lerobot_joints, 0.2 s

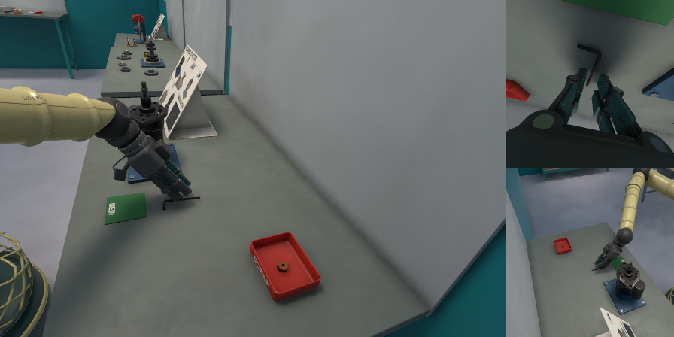R joints 131 62 37 118 -116 -57 -103, 753 -409 40, 54 -15 -83, 26 97 -1, 22. Torso joints 479. Base. Camera 608 -959 464, 47 70 -53, 86 -50 9
{"j1.pos": 131.4, "j2.pos": 61.9, "j3.pos": 37.3, "j4.pos": 117.9, "j5.pos": -116.1, "j6.pos": -56.6, "j7.pos": -102.6, "grip.pos": 19, "t1.pos": 478.5, "forward.pos": 0.0, "left.pos": 0.0, "turn_left.pos": 0.0}

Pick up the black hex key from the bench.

{"j1.pos": 130.8, "j2.pos": 61.8, "j3.pos": 37.0, "j4.pos": 117.9, "j5.pos": -117.1, "j6.pos": -56.1, "j7.pos": -101.9, "grip.pos": 15, "t1.pos": 478.5, "forward.pos": 0.0, "left.pos": 0.0, "turn_left.pos": 0.0}
